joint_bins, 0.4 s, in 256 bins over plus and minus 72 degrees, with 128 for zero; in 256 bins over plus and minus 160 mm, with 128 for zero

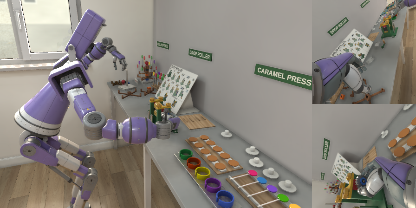R joints 53 66 -18 71 147 -65 18, 535 -355 131, -1 100 0, 94 1 -34, 35, tips 14 22 124, 23 72 125, 5 72 125, -10 43 55. L joints 67 78 4 112 102 -94 -10, 422 347 252, 0 1 -100, -77 64 0, 46, tips 15 -16 125, 24 -77 125, 6 -78 125, -10 -40 66. Torso joints 332. Base. Camera 112 -1348 592, 32 88 -35, 94 -34 1

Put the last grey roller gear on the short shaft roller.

124 126 134 133 124 130 131 53 128 128 128 128 128 128 128 128 128 128 128 128 129 128 128 128 128 128 128 122 128 128 128 128 128 128 128 128 128 128 128 128 127 128 128 128
